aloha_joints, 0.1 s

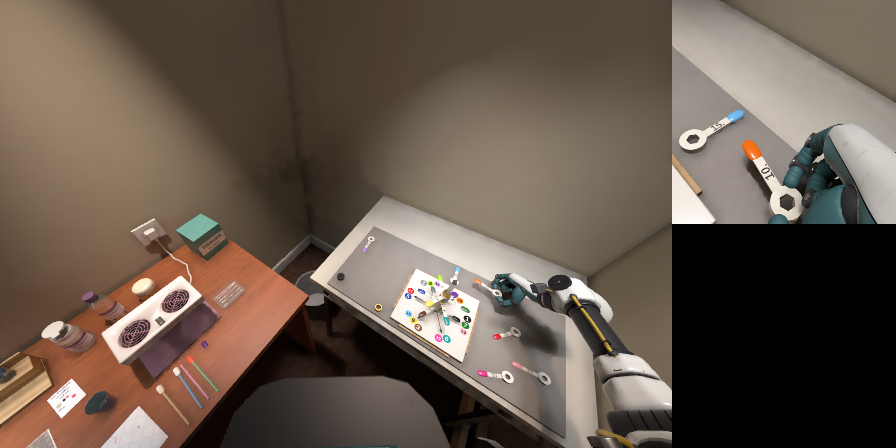R joints 4 52 66 86 -47 -14, 420 -541 816, 8 41 -91, 98 -21 -1, 13, tips 18 27 107, 18 65 108, 7 44 68, -10 41 60, -21 41 55. Torso joints 411. Base. Camera 75 -8 1516, 70 -1 -71, -2 -100 0
[0.062, 0.907, 1.155, 1.505, -0.814, -0.250, 0.14, 0.018, 0.027, 0.107, 0.018, 0.065, 0.108, 0.007, 0.044, 0.068, -0.010, 0.041, 0.060, -0.021, 0.041, 0.055, 0.411, 0.000, 0.000, 0.000]

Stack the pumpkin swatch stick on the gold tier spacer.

[-0.002, 0.916, 1.314, 1.269, -0.771, 0.156, 0.11, 0.017, 0.028, 0.106, 0.018, 0.062, 0.107, 0.007, 0.044, 0.068, -0.010, 0.041, 0.060, -0.021, 0.041, 0.054, 0.411, 0.000, 0.000, 0.000]
